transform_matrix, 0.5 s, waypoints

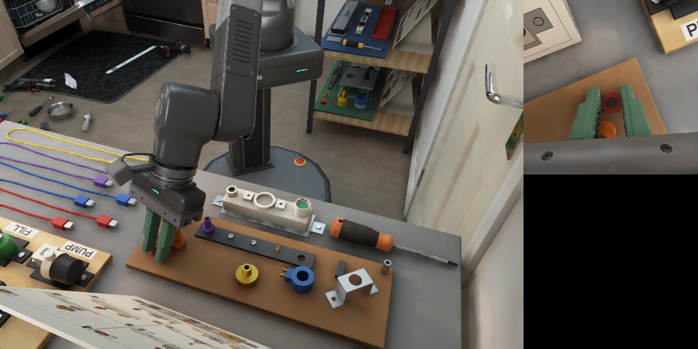R 644 -401 30, 24 -37 -90, -84 -54 0, 20. Camera 1055 -367 527, -70 24 -67, 33 94 0
matrix: 0.490 -0.839 0.237 0.644 -0.753 -0.544 -0.371 -0.401 0.440 0.003 -0.898 0.030; gripper: 0.020

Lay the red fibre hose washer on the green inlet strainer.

matrix: 0.490 -0.839 0.236 0.644 -0.753 -0.544 -0.369 -0.400 0.438 0.003 -0.899 0.050; gripper: 0.019
